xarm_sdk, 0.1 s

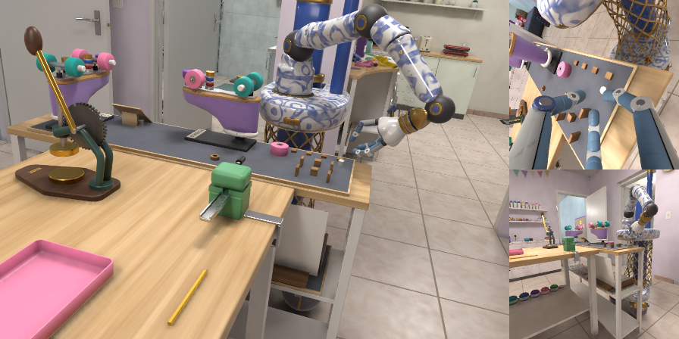R 361 267 868, -26 -74 -62, 11 61 -78, 30, tips 0 -23 146, 20 12 147, -20 11 146. Base. Camera 1567 248 1246, -90 -22 -39, -27 96 10
arm.set_servo_cartesian([361.1, 266.6, 868.2, -128.4, -4.3, 164.2])
arm.set_gripper_position(180)
arm.move_thumb(0.0, -23.0, 146.4)
arm.move_index(20.3, 11.8, 146.6)
arm.move_middle(-19.7, 11.2, 146.1)
base.move(0.0, 0.0, 0.0)

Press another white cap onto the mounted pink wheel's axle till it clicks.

arm.set_servo_cartesian([356.4, 272.6, 852.2, -128.2, -0.6, 162.4])
arm.set_gripper_position(182)
arm.move_thumb(0.0, -23.1, 146.4)
arm.move_index(20.5, 12.0, 146.1)
arm.move_middle(-20.0, 11.5, 146.2)
